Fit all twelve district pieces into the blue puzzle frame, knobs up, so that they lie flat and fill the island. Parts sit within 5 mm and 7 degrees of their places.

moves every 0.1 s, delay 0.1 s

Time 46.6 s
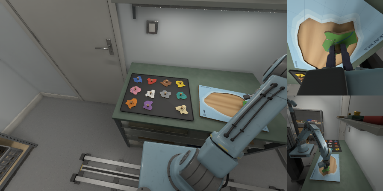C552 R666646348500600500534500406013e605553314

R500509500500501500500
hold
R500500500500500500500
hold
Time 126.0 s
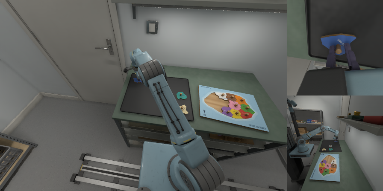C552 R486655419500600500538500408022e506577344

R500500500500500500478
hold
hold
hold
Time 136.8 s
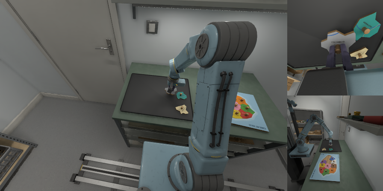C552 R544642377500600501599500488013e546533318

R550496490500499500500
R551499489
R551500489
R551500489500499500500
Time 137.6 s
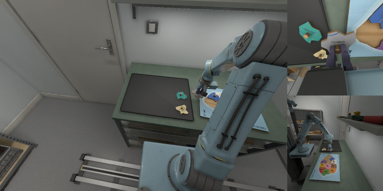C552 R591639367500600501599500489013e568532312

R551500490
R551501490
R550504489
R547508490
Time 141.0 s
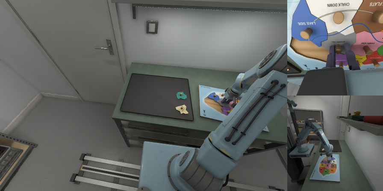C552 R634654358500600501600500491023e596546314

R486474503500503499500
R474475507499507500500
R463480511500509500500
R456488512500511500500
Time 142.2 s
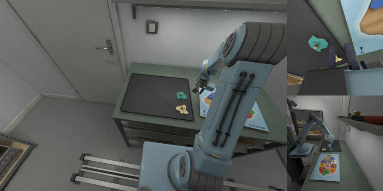C552 R584641372501600501587500450023e562533317

R460505511499509500500
R466507509500508500500
R476510506500506501500
R485512504500504501500
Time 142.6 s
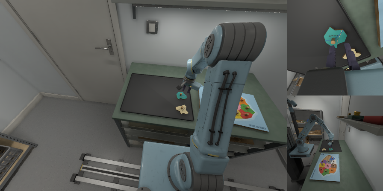C552 R569643376501600500580499439023e552535320

R492508503
hold
hold
hold
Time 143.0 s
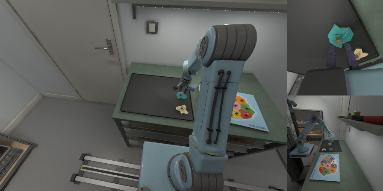C552 R564646378500600500577500437023e550536322

R501507500
R501515499
R500518500
R500516500
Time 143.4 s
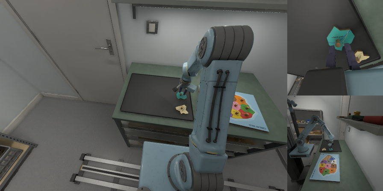C552 R564650377500600500577500437023e550538324

R501512499
R501508498
R500504499
R500501500
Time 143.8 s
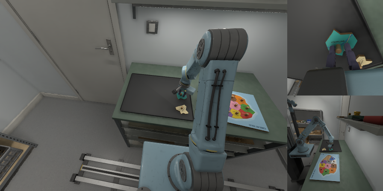C552 R565655377500600500577500437023e551540327

hold
R500500500500500499478
hold
hold
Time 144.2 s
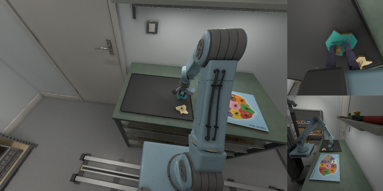C552 R565655377501600500577500437020e551541327

hold
hold
hold
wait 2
R500491500
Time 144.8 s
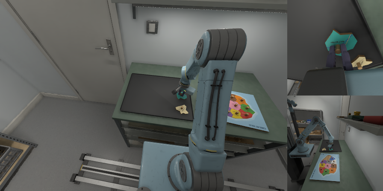C552 R565655377501600500577499437013e550541327

R502481500
R510473497500497500500
R519471494500494500500
R530475490500490501500
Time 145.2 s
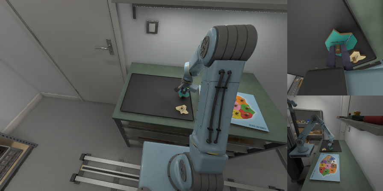C552 R568646376501600501579499439013e551537323

R539482487500487501500
R545490485500485500500
R546495485500485500500
R545500485500485500500
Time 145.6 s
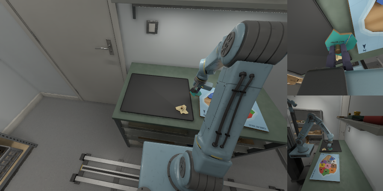C552 R585639370501600501590500456013e560532316

R545504485501485500500
R542508486501486499500
R536512488500488499500
R526517492500491500500
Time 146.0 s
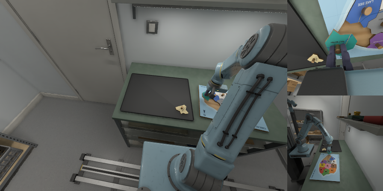C552 R602641365501600501597500475013e572533313

R517519494500495500500
R509518497500498500500
R503514499
R500508500
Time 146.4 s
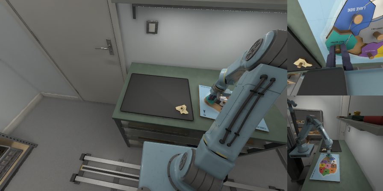C552 R610649362500600501599500484013e580538315

hold
R500500500
hold
hold
R500501500500499499500
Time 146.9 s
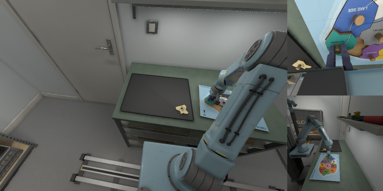C552 R611651362500600501599500484013e581539316

R500503500
R500505500
R500506500
R499506500
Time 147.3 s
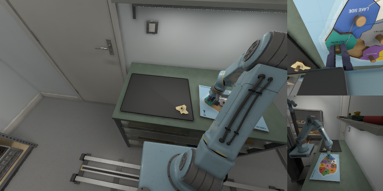C552 R611652362501600501599499485013e581539317

R499505501
R499503501
hold
hold
R500500500500500500510
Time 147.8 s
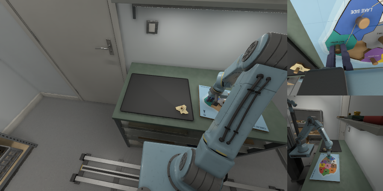C552 R610654362501600501599499485013e581540318

R500500500500500500509
hold
hold
hold
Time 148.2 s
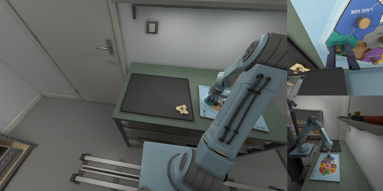C552 R610654362501600501599499485023e581540318

hold
R499490500
R496480500500501500500
R485474497500505500500
R473475493500509501500
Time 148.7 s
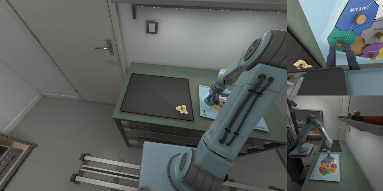C552 R609648362501600501599499483023e579538316

R461481490500513501500
R454489488499516500500
R451495487499517500500
R451498487500517500500
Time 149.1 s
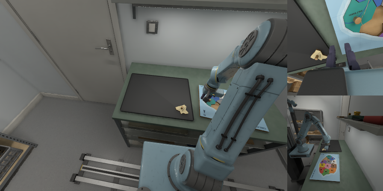C552 R594641358501600501594499466023e567530310

R453500487500517500500
R454502488499516500500
R458505489499514501500
R465507491500512501500
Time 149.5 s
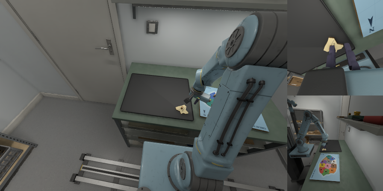C552 R573641353501600501582499443023e555526305

R475509494500509500500
R484511496500506500500
R492508498
hold
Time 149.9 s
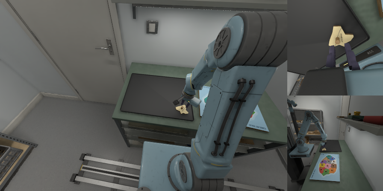C552 R561646349501600501573500431023e549526306

hold
R500500500
R500501500
R500507500
R500514500
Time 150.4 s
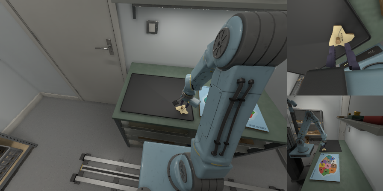C552 R560646349500600501573500431023e548526307

R500517500
R500516500
R500513499
R501508499
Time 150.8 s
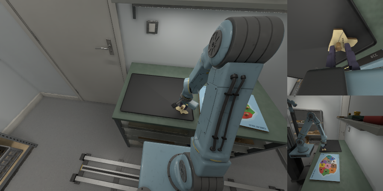C552 R560653349500600501573500431023e549530313

R501504499
hold
hold
R500500500500500500478
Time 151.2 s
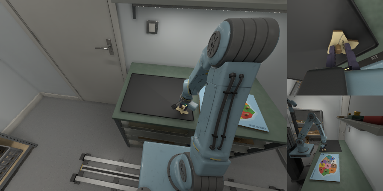C552 R561655349500600501573500431023e550531314

hold
hold
hold
hold
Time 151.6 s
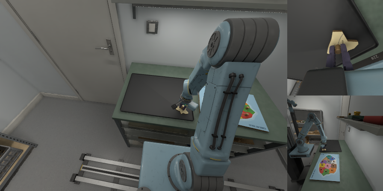C552 R561655349500600501573500431013e550531314

hold
R501489500
R503479500500497500500
R512473499500488500500
